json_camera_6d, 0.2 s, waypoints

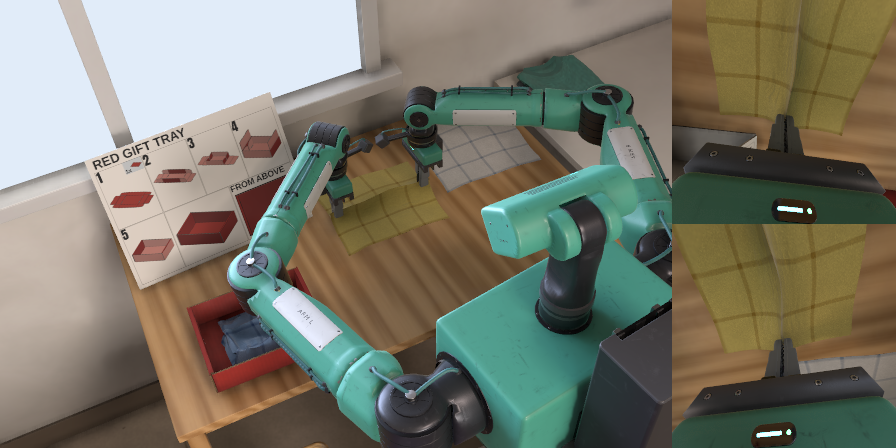R 201 -103 1794, 9 69 72, -39 -64 67, 2. L 3 -31 1750, 9 68 72, 40 64 -66, 2. Base. Camera 2040, -9 -68 -72
{"right": {"position": [0.201, -0.103, 1.794], "rotation": [-0.918, 0.339, -0.207, -0.386, -0.637, 0.667], "gripper": 0.002}, "left": {"position": [0.003, -0.031, 1.750], "rotation": [0.911, -0.352, 0.215, 0.402, 0.639, -0.656], "gripper": 0.002}, "base": [0.000, 0.000, 0.000]}

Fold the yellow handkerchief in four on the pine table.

{"right": {"position": [0.199, -0.117, 1.774], "rotation": [-0.918, 0.340, -0.207, -0.386, -0.636, 0.668], "gripper": 0.000}, "left": {"position": [0.003, -0.044, 1.730], "rotation": [0.911, -0.353, 0.215, 0.402, 0.638, -0.657], "gripper": 0.000}, "base": [0.000, 0.000, 0.000]}
